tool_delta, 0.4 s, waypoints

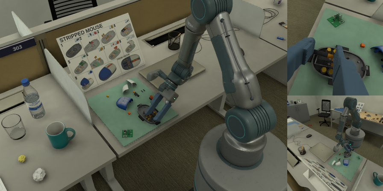R 0 938 876, -61 65 -46, -59 2 81, 43. Base. Camera 981, -2 69 73, 100 3 0

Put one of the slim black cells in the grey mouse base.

R496500503500501499498 B500500500
